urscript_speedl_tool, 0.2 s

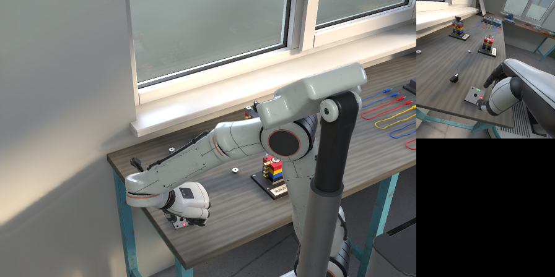R -68 1075 1108, -12 94 32, 92 -2 39, 25, tips 21 35 177, 21 99 178, 9 62 106, -14 57 94, -30 55 84. Base. Camera 1128, 0 59 81, 100 0 0

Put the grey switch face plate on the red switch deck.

speedl(in_tool([0.030, 0.003, 0.043, 0.00, 0.00, 0.00]), a=5)
rq_move(208)
set_thumb([0.000, 0.000, 0.000])
set_index([0.000, 0.000, 0.000])
set_middle([0.000, 0.000, 0.000])
set_ring([0.000, 0.000, 0.000])
set_little([0.000, 0.000, 0.000])
set_base([0.000, 0.000, 0.00])
